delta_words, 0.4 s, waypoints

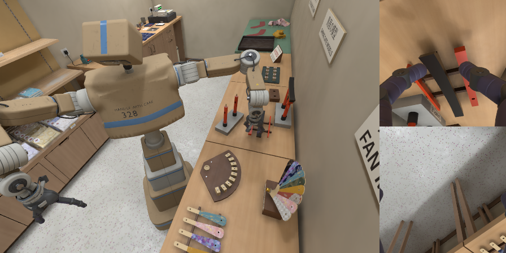R -541 634 241, 0 100 0, 94 0 34, 126, tips 0 -74 146, 0 74 147. L 306 775 726, 18 95 25, -79 -1 61, 35, tips 0 26 146, 0 -25 147. Base. Camera 885, -7 70 72, 100 10 0

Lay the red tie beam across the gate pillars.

R right 0 L right 104 down 39 away 16 tipaway 2 ccw 15 tipright 1 close 1t500499500i500500500 B500500500
